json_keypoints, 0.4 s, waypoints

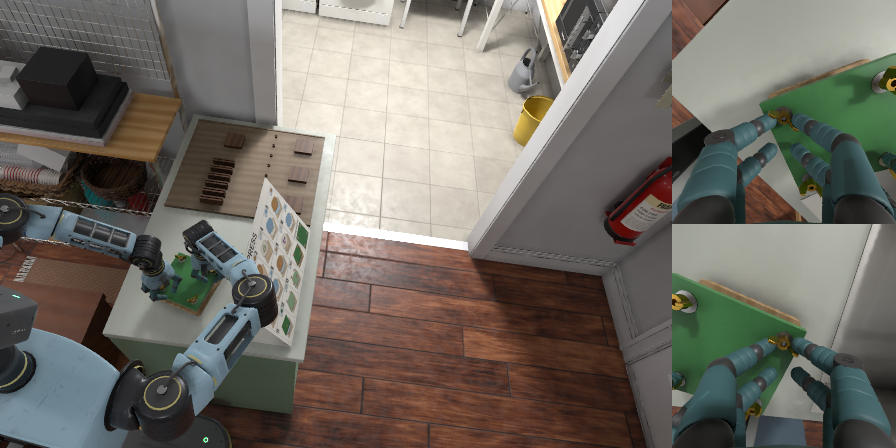R 512 -89 897, 0 0 -100, 27 -96 0, 16, tips 18 -16 131, 19 16 131, -19 15 131, -19 -16 131. L 429 21 897, -1 0 -100, 87 -49 -1, 15, tips 19 16 131, 19 -16 131, -19 -15 131, -19 15 131. Base. Camera -43 -489 2142, 56 5 -83, 22 -97 9
{"right": {"points": [512.1, -90.0, 1016.5, 507.4, -72.2, 896.6, 517.0, -106.6, 896.4], "thumb": [18.3, -16.1, 131.2], "index": [18.6, 15.8, 131.1], "middle": [-18.6, 15.4, 131.1], "ring": [-18.6, -15.6, 131.2]}, "left": {"points": [429.8, 21.1, 1017.1, 444.5, 12.8, 897.0, 413.8, 30.0, 897.2], "thumb": [19.0, 15.7, 131.5], "index": [18.6, -15.7, 130.9], "middle": [-18.6, -15.2, 131.1], "ring": [-18.6, 15.1, 131.1]}, "base": [0.0, 0.0, 0.000]}

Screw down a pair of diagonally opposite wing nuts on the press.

{"right": {"points": [516.2, -72.2, 1016.4, 527.9, -59.0, 896.5, 504.8, -84.9, 896.4], "thumb": [18.3, -15.9, 131.1], "index": [18.6, 14.9, 131.4], "middle": [-18.6, 14.7, 130.7], "ring": [-18.6, -15.1, 130.7]}, "left": {"points": [429.0, 21.0, 1017.3, 442.5, 12.9, 897.2, 414.0, 30.1, 897.4], "thumb": [18.4, 14.6, 130.8], "index": [18.6, -15.1, 130.5], "middle": [-18.6, -15.2, 130.7], "ring": [-18.6, 15.0, 130.8]}, "base": [0.0, 0.1, 0.000]}
